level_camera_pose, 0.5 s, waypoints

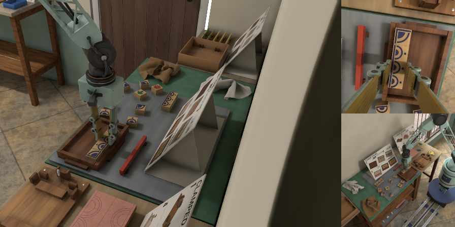R -179 751 812, 0 100 0, -94 0 35, 38. Base. Camera 1645, 5 61 79, 100 -7 0
R455688453500600500406500535038 B500500500

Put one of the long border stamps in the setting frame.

R455688453500600500406500535053
